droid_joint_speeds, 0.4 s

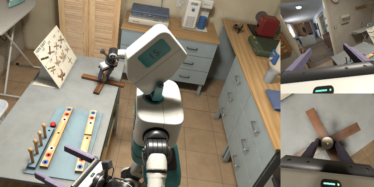R joints 94 103 -99 104 -107 72 50, 357 -630 42, 24 -25 -94, -73 -68 0, 66. L joints -5 56 64 123 -77 69 -16, 417 404 406, 90 -43 -7, -44 -89 -10, 128. Torso joints 351. Base. Camera 223 953 1151, -7 -79 -61, -99 -1 13

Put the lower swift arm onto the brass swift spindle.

[0.10, 0.03, 0.40, 0.10, 0.20, 0.42, -0.36, 0.56, 0.00, 0.00, 0.00, 0.00, 0.00, 0.00, 0.00, 0.00, 0.000, 0.000, 0.000, 0.000]
